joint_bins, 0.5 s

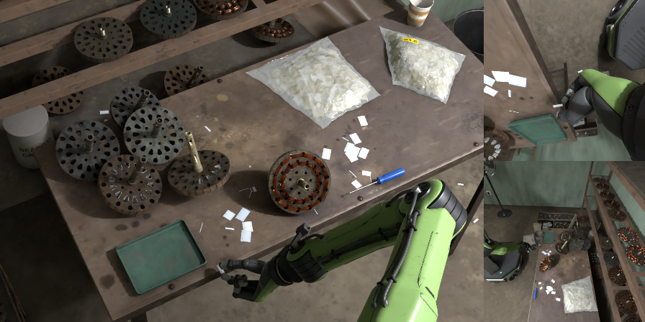R joints -51 75 104 -8 -94, 374 -457 7, 97 -3 -22, -21 21 -95, 10, tips 15 29 124, 15 63 125, 6 44 74, -10 40 66. Torso joints 580. Camera 177 244 1447, 14 -56 -82, -96 -28 3

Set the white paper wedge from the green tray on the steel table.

140 107 127 122 101 26 128 128 129 128 128 128 128 128 128 128 128 128 128
